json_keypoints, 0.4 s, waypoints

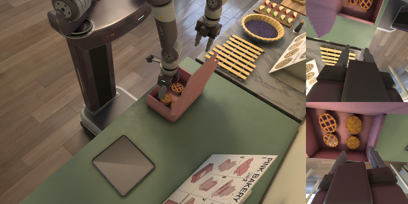R 408 -50 99, 1 0 -100, 29 -96 0, 69. L 411 201 192, 0 0 -100, -100 -6 0, 45. Base. Camera 734 -599 876, -34 48 -81, 76 64 7
{"right": {"points": [407.4, -50.4, 218.8, 395.6, -7.1, 98.9, 421.3, -92.7, 98.7]}, "left": {"points": [411.9, 201.4, 311.8, 379.1, 199.1, 191.9, 443.7, 202.9, 191.7]}, "base": [0.0, 0.0, 0.000]}

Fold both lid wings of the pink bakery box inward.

{"right": {"points": [431.1, -157.6, 263.6, 394.4, -131.3, 143.7, 467.2, -183.2, 143.4]}, "left": {"points": [501.7, 224.3, 288.0, 473.8, 212.1, 168.7, 528.6, 215.9, 168.1]}, "base": [0.7, 0.7, 0.000]}
